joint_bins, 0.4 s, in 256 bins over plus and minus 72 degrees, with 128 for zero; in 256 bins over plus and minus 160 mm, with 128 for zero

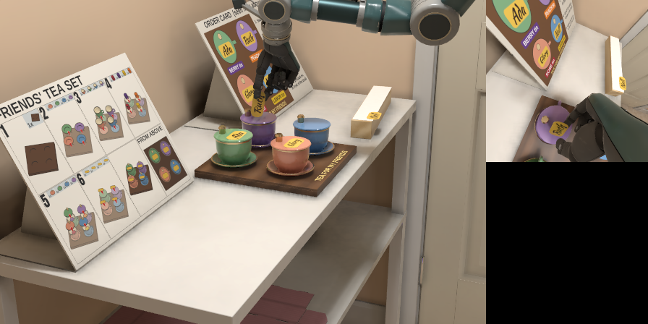R joints 31 11 -21 71 1 -95 119, 609 -182 923, 26 32 -91, -15 -92 -37, 9, tips 15 30 124, 15 65 125, 6 44 74, -10 40 66, -22 39 60. Torso joints 894. Base. Camera -64 1401 1433, 39 -85 -36, -91 -41 -2

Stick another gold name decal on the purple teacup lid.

127 130 128 129 134 131 129 26 128 128 128 128 129 128 128 128 128 128 128 128 128 128 128 128 128 128 128
